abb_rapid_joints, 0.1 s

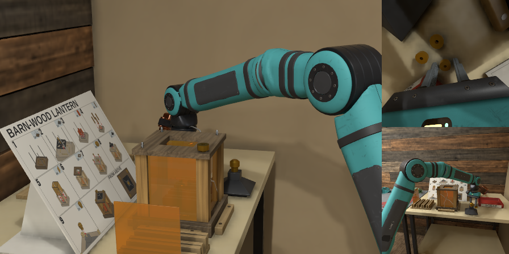R joints 32 25 83 0 72 -11, 767 -434 13, 0 0 -100, 34 94 0, 38. Camera 160 847 518, 40 -88 -24, -91 -41 -2
MoveAbsJ [31.5,24.5,82.8,-0.1,72.3,-11.3], vmax, fine, tool0;
g_MoveTo 38.0;

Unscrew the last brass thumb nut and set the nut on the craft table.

MoveAbsJ [31.6,24.3,82.3,-0.1,73.1,-10.9], vmax, fine, tool0;
